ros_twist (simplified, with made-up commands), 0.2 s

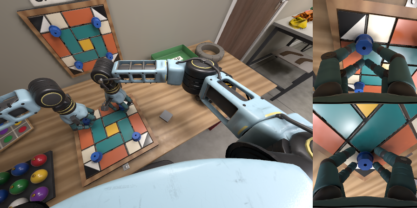R 442 81 52, 0 1 -100, 48 88 0, 36, tips 19 -26 131, 19 26 131, -19 26 131, -19 -26 131. L 391 236 52, 0 -1 -100, 35 -94 0, 24, tips 19 18 131, 19 -22 131, -19 -6 127, -19 6 127. Base. Head -14 57. Camera 121 -16 527, 52 -13 -84, -25 -97 0

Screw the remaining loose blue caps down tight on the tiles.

right_twist: {linear: {x: 0.060, y: -0.031, z: 0.000}, angular: {x: 0.00, y: 0.00, z: 0.00}}
right_gripper: {position: 0.035}
right_thumb: {thumb_x: 0.000, thumb_y: 0.000, thumb_z: 0.000}
right_index: {index_x: 0.000, index_y: 0.000, index_z: 0.000}
right_middle: {middle_x: 0.000, middle_y: 0.000, middle_z: 0.000}
right_ring: {ring_x: 0.000, ring_y: 0.000, ring_z: 0.000}
left_twist: {linear: {x: 0.000, y: 0.000, z: 0.000}, angular: {x: 0.00, y: 0.00, z: 0.00}}
left_gripper: {position: 0.009}
left_thumb: {thumb_x: 0.000, thumb_y: 0.000, thumb_z: 0.000}
left_index: {index_x: 0.000, index_y: 0.000, index_z: 0.000}
left_middle: {middle_x: 0.000, middle_y: 0.000, middle_z: 0.000}
left_ring: {ring_x: 0.000, ring_y: 0.000, ring_z: 0.000}
cmd_vel: {linear: {x: 0.000, y: 0.000}, angular: {z: 0.00}}
head: {pan: 0.00, tilt: 0.00}
